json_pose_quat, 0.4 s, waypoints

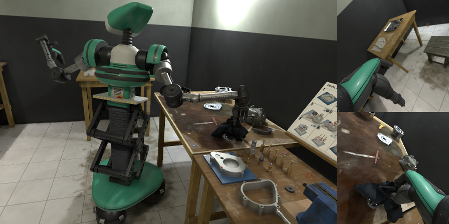R -52 -685 108, 1 -1 -100, 99 -10 1, 1, tips 14 36 125, 22 51 126, 4 53 126, -13 47 121, -28 49 109. L 242 677 227, 0 0 -100, -100 0 0, 96, tips 15 12 123, 21 -106 124, 4 -106 125, -13 -107 122, -28 -104 102. Base. Camera -1135 -585 581, 89 22 -39, 27 -96 6
{"right": {"position": [-0.052, -0.685, 0.108], "rotation": [0.007, 0.742, 0.670, 0.000], "gripper": 0.001, "thumb": [0.014, 0.036, 0.125], "index": [0.022, 0.051, 0.126], "middle": [0.004, 0.053, 0.126], "ring": [-0.013, 0.047, 0.121], "little": [-0.028, 0.049, 0.109]}, "left": {"position": [0.242, 0.677, 0.227], "rotation": [0.001, -0.707, 0.707, -0.001], "gripper": 0.096, "thumb": [0.015, 0.012, 0.123], "index": [0.021, -0.106, 0.124], "middle": [0.004, -0.106, 0.125], "ring": [-0.013, -0.107, 0.122], "little": [-0.028, -0.104, 0.102]}, "base": [0.000, 0.000, 0.000]}

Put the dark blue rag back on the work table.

{"right": {"position": [-0.021, -0.650, 0.201], "rotation": [0.008, 0.720, 0.694, -0.001], "gripper": 0.000, "thumb": [0.021, 0.079, 0.102], "index": [0.018, 0.026, 0.113], "middle": [0.005, 0.039, 0.119]}}
